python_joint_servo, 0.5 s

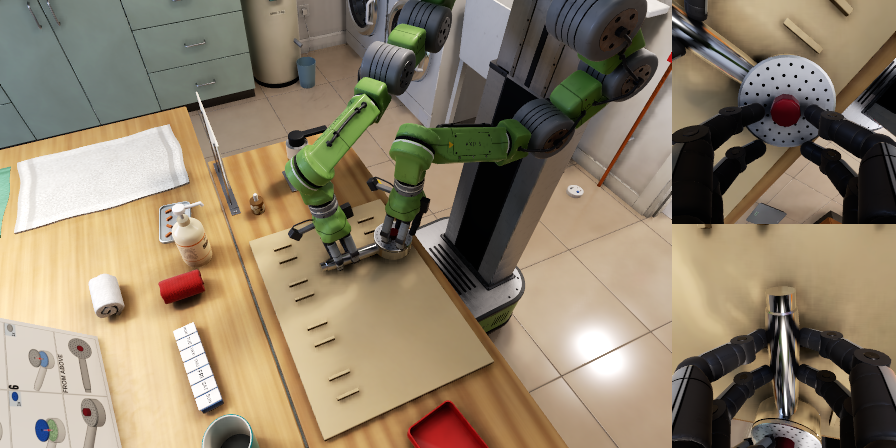R joints -30 38 31 15 49 -105 155, 535 142 31, -18 21 -96, -7 -98 -20, 21, tips 18 -19 146, 18 18 145, -18 18 146, -18 -17 146. L joints -6 -45 84 66 48 -132 85, 400 168 63, 0 0 -100, -85 -52 0, 33, tips 18 24 147, 18 -24 147, -18 -24 146, -18 24 146. Torso joints 693. Camera 808 674 825, -29 -60 -75, -89 45 -2
right.servo_j([-0.523, 0.671, 0.538, 0.256, 0.851, -1.836, 2.708])
right.gripper.move(0.021)
right.move_thumb(0.018, -0.019, 0.146)
right.move_index(0.018, 0.018, 0.145)
right.move_middle(-0.018, 0.018, 0.146)
right.move_ring(-0.018, -0.017, 0.146)
left.servo_j([-0.097, -0.788, 1.462, 1.158, 0.843, -2.306, 1.492])
left.gripper.move(0.033)
left.move_thumb(0.018, 0.024, 0.147)
left.move_index(0.018, -0.024, 0.147)
left.move_middle(-0.018, -0.024, 0.146)
left.move_ring(-0.018, 0.024, 0.146)
torso.move(0.693)

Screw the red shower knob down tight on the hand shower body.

right.servo_j([-0.524, 0.668, 0.540, 0.258, 0.848, -1.835, 2.708])
right.gripper.move(0.006)
right.move_thumb(0.018, 0.003, 0.136)
right.move_index(0.017, -0.015, 0.127)
right.move_middle(-0.017, -0.014, 0.129)
right.move_ring(-0.017, 0.014, 0.130)
left.servo_j([-0.144, -0.822, 1.466, 1.184, 0.841, -2.304, 2.466])
left.move_thumb(0.018, 0.025, 0.147)
left.move_index(0.018, -0.025, 0.147)
left.move_ring(-0.018, 0.023, 0.146)
